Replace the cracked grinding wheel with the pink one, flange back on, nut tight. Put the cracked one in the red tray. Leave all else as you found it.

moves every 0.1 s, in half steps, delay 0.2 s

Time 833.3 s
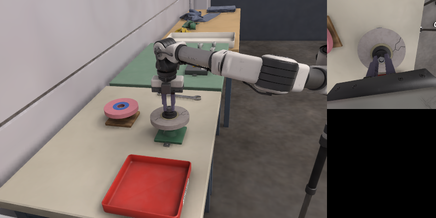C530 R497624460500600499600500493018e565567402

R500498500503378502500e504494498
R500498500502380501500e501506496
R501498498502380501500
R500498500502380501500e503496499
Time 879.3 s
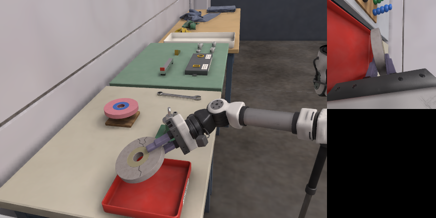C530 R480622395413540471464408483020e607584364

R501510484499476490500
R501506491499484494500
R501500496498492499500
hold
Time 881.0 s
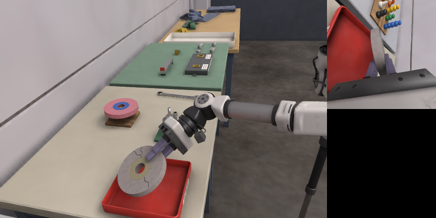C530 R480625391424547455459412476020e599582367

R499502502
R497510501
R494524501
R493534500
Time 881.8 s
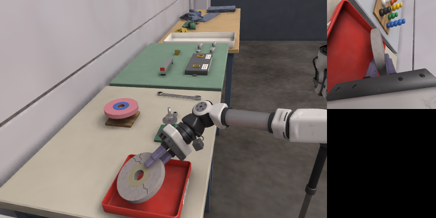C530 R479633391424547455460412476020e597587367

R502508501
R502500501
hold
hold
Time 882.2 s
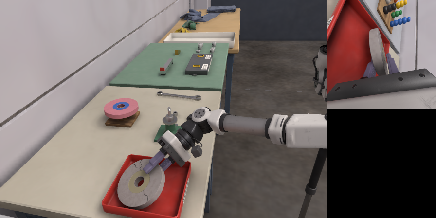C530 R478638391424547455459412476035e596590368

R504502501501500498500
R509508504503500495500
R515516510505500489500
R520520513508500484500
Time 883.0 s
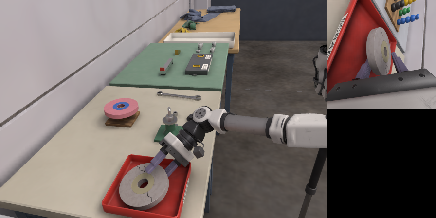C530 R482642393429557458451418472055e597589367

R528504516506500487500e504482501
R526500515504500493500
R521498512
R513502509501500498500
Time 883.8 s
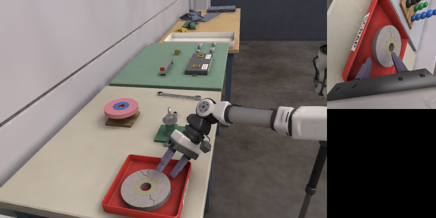C530 R491644398438569464440428465055e599585367

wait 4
R502492501
R505482503500500500491
R506460509499500502500
R505440518497502505500
R501422532495502511500e499462509
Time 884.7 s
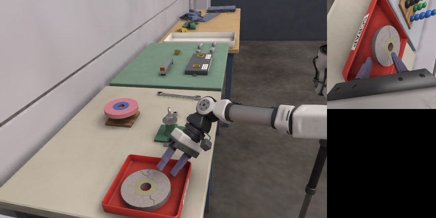C530 R491641399438569463440428465055e599583367

R495416547493502514500e488462514
R486420568491504518500e469462525
R484432583491504518500e455470532
R482444596491504518500e442474541
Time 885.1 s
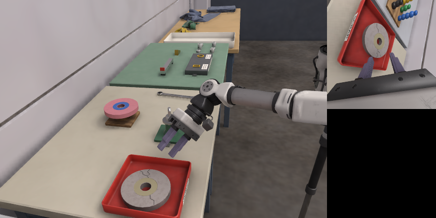C530 R491627406432563462445422469046e599578368

R481454605492502516500e433480547
R479464608493502514500e425484556
R478472610493502514500e423490562
R479480611493502514500e423492569
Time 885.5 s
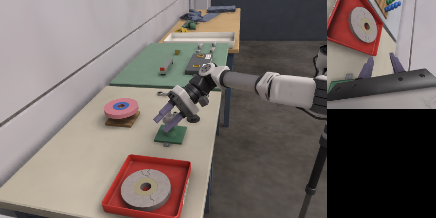C530 R488616425424552460455415475046e588572376

R480486614493504514500e423498576
R480492614494502513500e425500580
R481496612494502513500e428506587
R481502612494502513500e434508593
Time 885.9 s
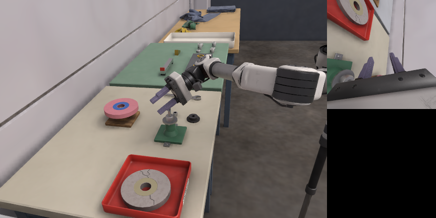C530 R484612448419542459463409480046e573571390

R480506614494502513500
R481512612494502513500
R481518612493504514500
R482526608491504513500e457526606
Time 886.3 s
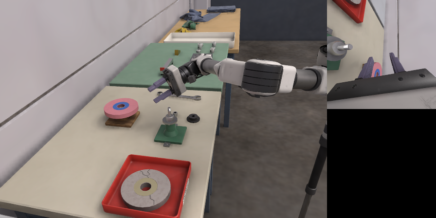C530 R480612471415533458471406484046e559572409

R481534605490502515500e463530607
R483544599492502516500e469538604
R484556593492504516500e477548597
R487564578491504518500e484554585
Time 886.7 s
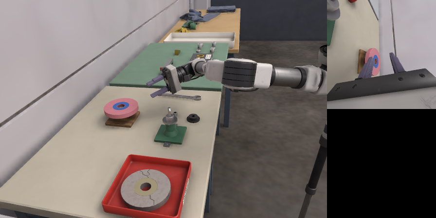C530 R476618493412522458481402491046e550578430

R490568563491504518500e490556577
R494558542493502514500
R496540524496502509500
R499520509
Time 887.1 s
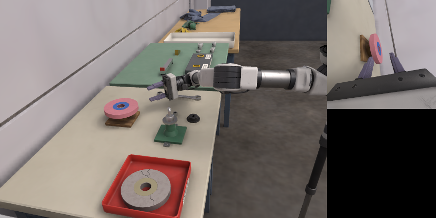C530 R474631507409508459492400497046e546589448

hold
hold
hold
hold
hold
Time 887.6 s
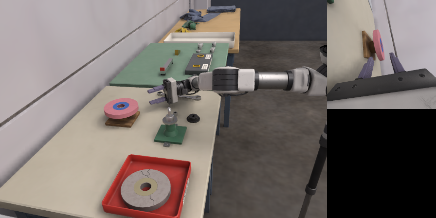C530 R474635509409505460495400498046e546593453

hold
R492502497
R483506493
R467510485
R454514482
R445512478
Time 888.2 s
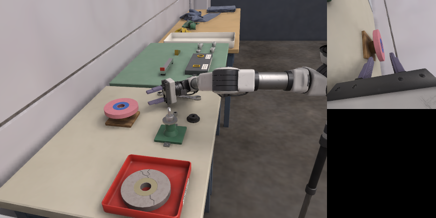C530 R471635509409505460495400498046e546594453

R445510478e500504500
R448506477
R451504480
R456504480
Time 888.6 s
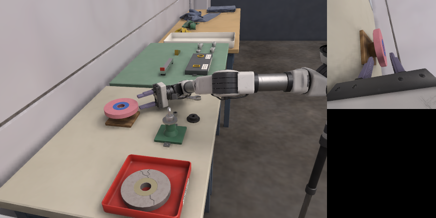C530 R461638504409505460495400498046e546596452

R462502482
R473498487
R483498493
R492500497
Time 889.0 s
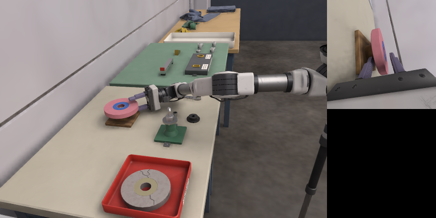C530 R452638500409505460495400498046e546598452

hold
hold
R500498500500500500460
R500498500500500500460
R500500500500500500460
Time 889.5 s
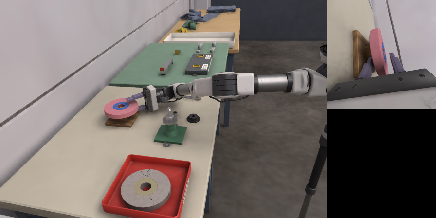C530 R451638500409505460495400498046e546598452

hold
hold
R500500500500500500463
hold
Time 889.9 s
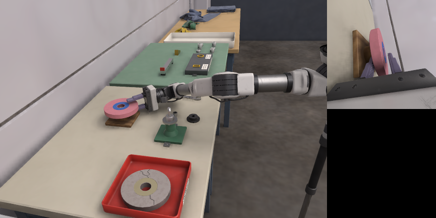C530 R451638500409505460495400498029e546598452

hold
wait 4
R500496500
R501488498
R505470496
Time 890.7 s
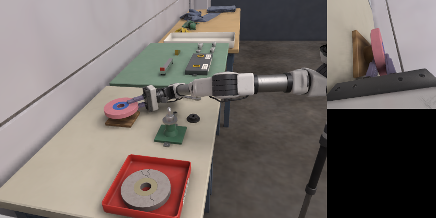C530 R450638500409505460496400498020e546598452

R512448493e502464479
R523428487498502506500e503446471
R536422478
R548428467498504506500
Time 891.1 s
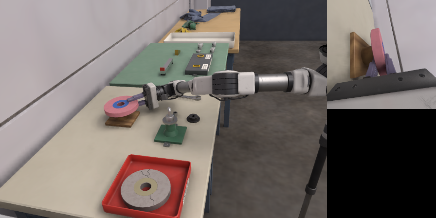C530 R452632499409507460493400497020e546591448

R557434461
R566446455497504505500
R572454452e521450435
R576466450498502506500e525454437
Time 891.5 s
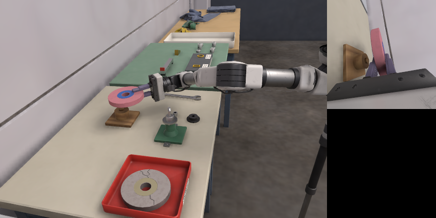C530 R462619493407506462495400498020e549580435

R577472448499502504500e527456441
R579480446499502504500
R579482446499502504500
R580488448498504506500
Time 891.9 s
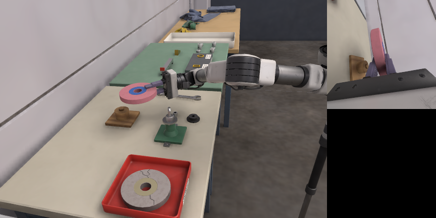C530 R477614482407505465495400498020e554572422

R580492448e531474449
R579500446497504505500e532476452
R575504449e530482455
R562510457499504504500
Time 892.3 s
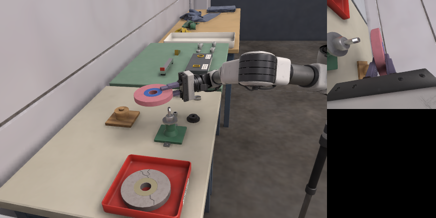C530 R491612473406504467497400499020e558568413

R546510470499504504500e515510469
R524506485e505516482
hold
hold
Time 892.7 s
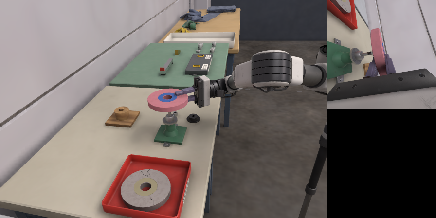C530 R505615464405502470498400500020e564568404

R500496500499500504500
hold
hold
hold
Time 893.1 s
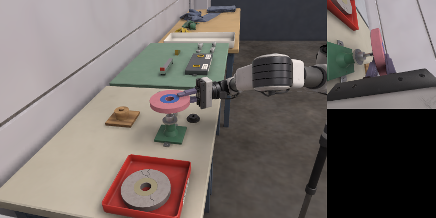C530 R505615464405502469498400499020e564568403

R500496500499500504500
hold
R498502499
R498510499498500503500
R497524498
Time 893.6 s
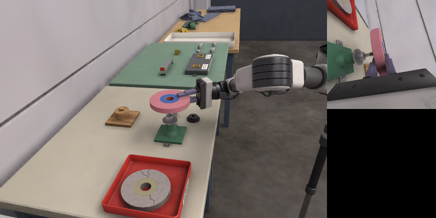C530 R505615464405501470499400499020e563568404

R497534498
R497540498
R497540498e486526510
R498536499e487522513
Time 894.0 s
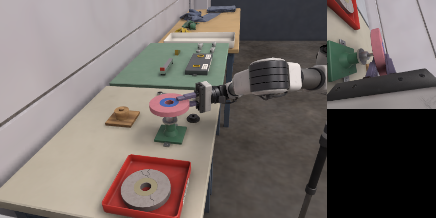C530 R504621463405501470499400500020e561573404

R500530500e489518509
R502516501
R500508500
hold
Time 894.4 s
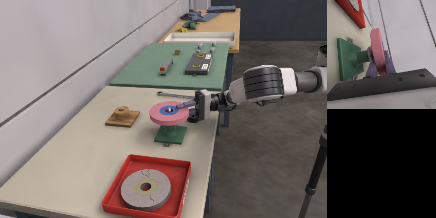C530 R504628463405501470499400500020e559577406

hold
hold
R500498500
R500502500
R500508500
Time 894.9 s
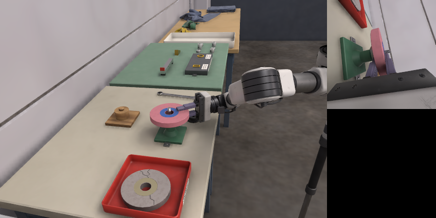C530 R504629463405501469499400500020e559578406

R500510500
R500510500
R500506500
hold
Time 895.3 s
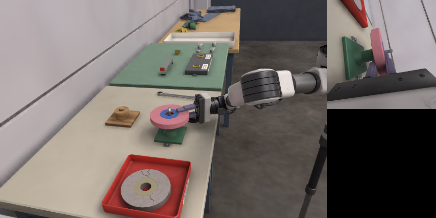C530 R504631463405501470499400500020e558579407

hold
R498500499500500500540
hold
hold
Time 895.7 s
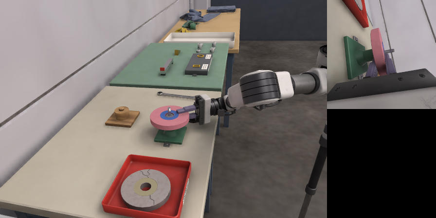C530 R504632463405500470500400500020e558580407

R500502500
hold
hold
hold
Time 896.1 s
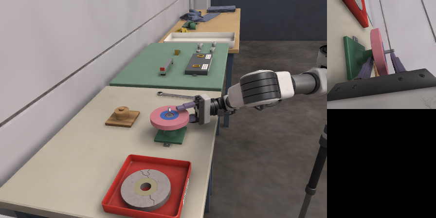C530 R503632463405501469500400500056e558580407

hold
R499500509500502500500
R497498522500506500500
R493496543500514500500
R489492560500518500500e489488524
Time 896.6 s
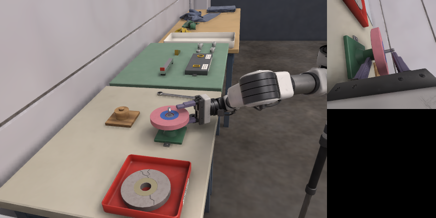C530 R503632464404500470500400500060e558580407

R489492572500522500500e487486530
R488490576500522500492e487486530
R490486573501522498500e492486526
R494474568503520495500
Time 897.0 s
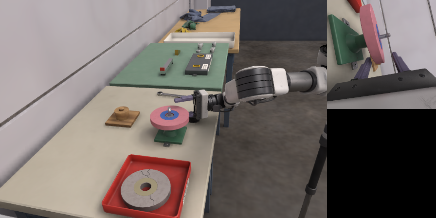C530 R502631477401500483500400500060e556579412

R501458549513512487500
R511448531524504478500
R516452515535498465500e525482459
R518464509542494458500e524494456
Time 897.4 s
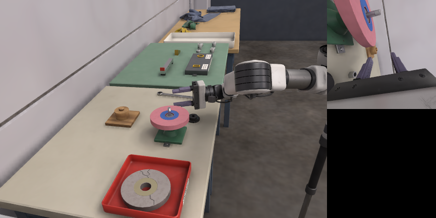C530 R501625489400507494493400494052e555576415

R518474505544488455500
R521482502544484455500
R522488500543482454500
R523494498543478454500e502532482
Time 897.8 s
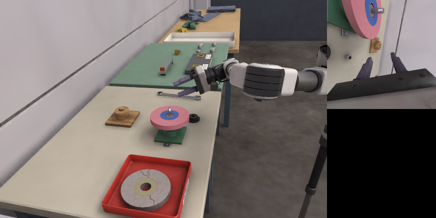C530 R505617490409541494464415462052e560576405

R526500498540474454500e497530493
R526504498536472452500e493534500
R527512496534468453500e489536505
R527518496531466453500e490530508
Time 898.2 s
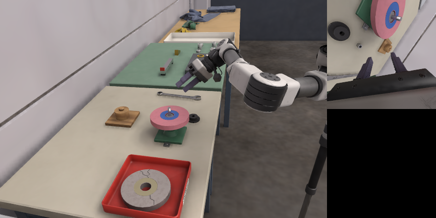C530 R510616490425566495451440437052e560581403

R528524497528464454500e496504507
R526528498525462452500e496494509
R524532497522460452500e499486504
R524542497519458453500e497502505
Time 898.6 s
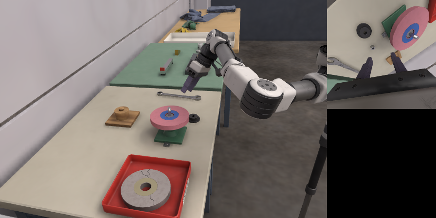C530 R515620489452588497454471416052e559586404

R522554495514458454500e492522509
R518564498511460454500e488544511
R513558499507470464500
R510544499505480477500
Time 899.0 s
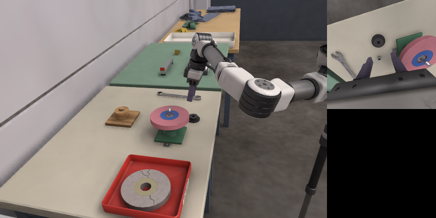C530 R520629489484599498475494403052e558586405

R506522499502490489500
R501508498
hold
R500500500
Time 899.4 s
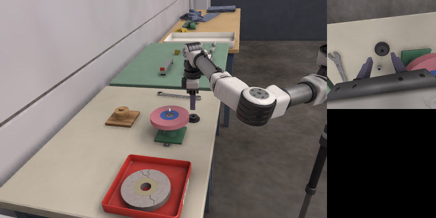C530 R521637488499600500488500401052e556593406

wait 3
R499520497
R499540497
R499556497
R501558498e502524497
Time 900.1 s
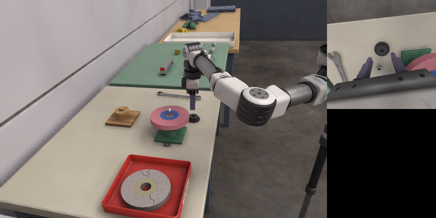C530 R521638488499600500487500401052e556594406

R501550498
R500536500
R500522500
R500512500
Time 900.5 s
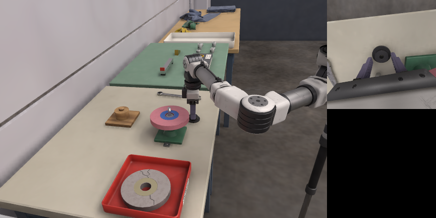C530 R521650488499600500487500401052e557600405

R500506500
hold
R500504500500500500460
R500504500500500500460
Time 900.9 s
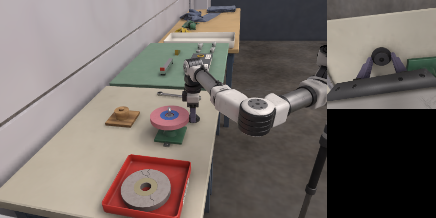C530 R521652488499600500487500401052e557601405

R498504499498500499460
hold
hold
R502504501499500502460
R502504501499500502490
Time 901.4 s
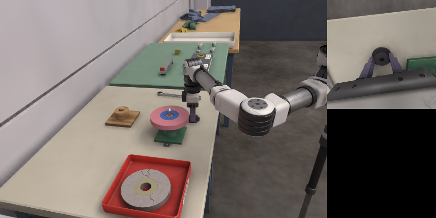C530 R521652488500600500487500401039e557601405

R502504501500500500490
R500504500500500500490
hold
hold
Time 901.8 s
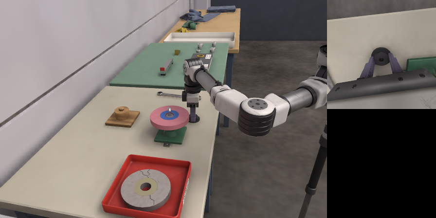C530 R521652488499600500487500401039e557601405

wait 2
R500494500
R500482500
R497456498
R493432496
R488414490e499452504
R479406484e503424502
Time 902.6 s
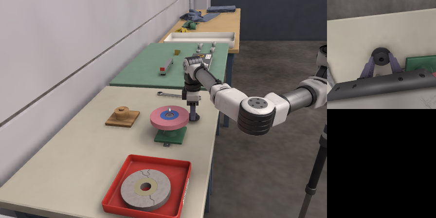C530 R521648488499600500487500401039e557600405

R471404476e509418497
R462408470e510424499
R452426461e514430500
R442434454e513440502
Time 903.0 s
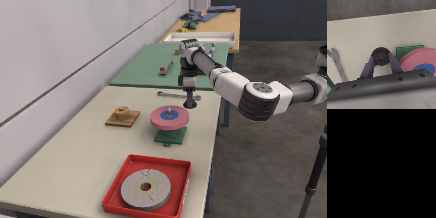C530 R517630485499600500487500401039e558587405

R433444446500500500500e509458504
R428458443
R424476438
R424492440500500500500
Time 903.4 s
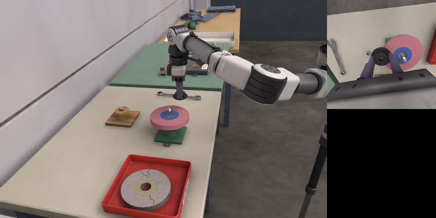C530 R506616476499600500487500401039e560575405

R436510448
R452520461498500499500
R472518477
hold
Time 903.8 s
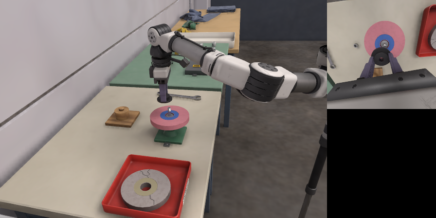C530 R491614464500600500487500401039e559576407

hold
hold
hold
hold
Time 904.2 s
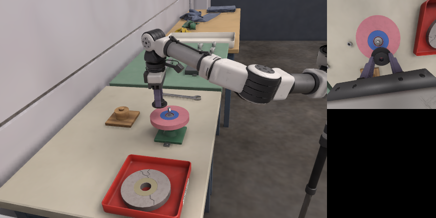C530 R487616461500600499487499401039e558577408

hold
R504500501
R510500499
R522500500e512494482
R529502500502500501500e514494476
R533506500
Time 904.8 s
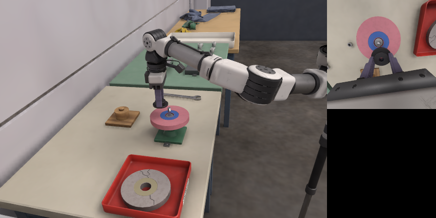C530 R489617461500600499487499401039e558577408

R533510500
R523514501
R513514499
R503512499
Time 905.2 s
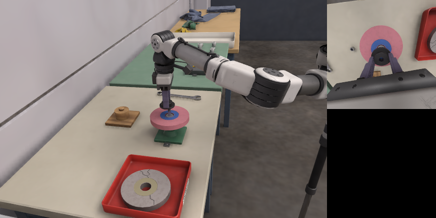C530 R495618461499600500487500401039e561577402

R500510500
R500506500
R500504500
hold
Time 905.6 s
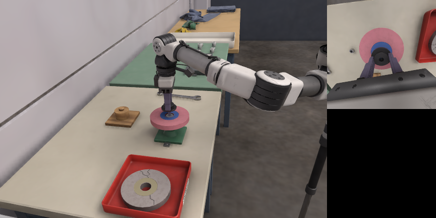C530 R496621461500600500487500401039e562579401

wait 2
R499502502
R499508502
R499518502
R499524502
